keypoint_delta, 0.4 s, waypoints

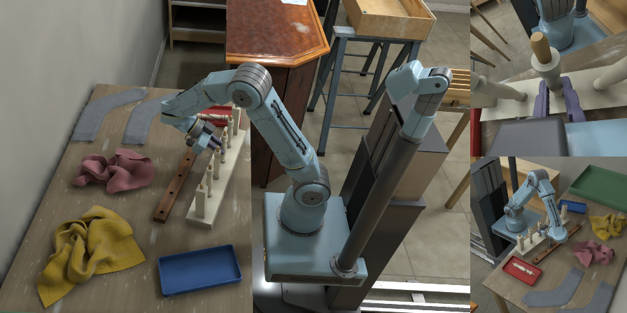R 26 890 953, 84 50 -21, -25 0 -97, 19. Camera 1758, 5 70 71, 100 -8 0

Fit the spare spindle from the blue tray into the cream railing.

R499501502504498513496497484
